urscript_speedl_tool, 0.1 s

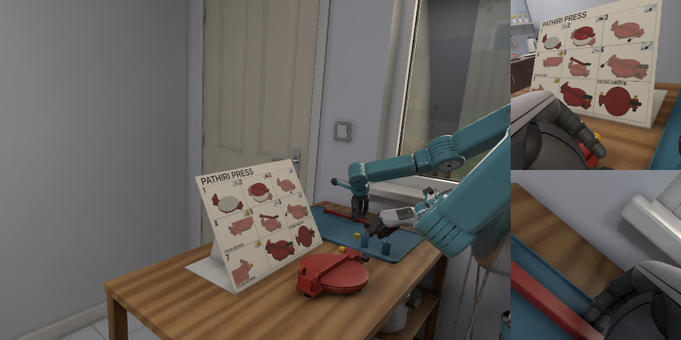R 419 446 1284, -7 100 5, 67 1 74, 24, tips 15 27 124, 21 66 125, 4 66 125. L 374 381 950, -24 82 52, 97 18 18, 5, tips 15 -33 124, 16 -62 126, 6 -44 74. Base. Camera 466, 1 21 98, 100 -4 0

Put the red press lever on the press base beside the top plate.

speedl(in_tool([-0.006, -0.001, 0.000, 0.00, 0.00, 0.00]), a=5) # right
rq_move(215) # right
set_thumb([0.000, 0.000, 0.000]) # right
set_index([0.000, 0.000, 0.000]) # right
set_middle([0.000, 0.000, 0.000]) # right
speedl(in_tool([0.000, 0.000, 0.000, 0.00, 0.00, 0.00]), a=5) # left
rq_move(242) # left
set_thumb([0.000, 0.000, 0.000]) # left
set_index([0.000, 0.000, 0.000]) # left
set_middle([0.000, 0.000, 0.000]) # left
set_base([0.000, 0.000, 0.00])
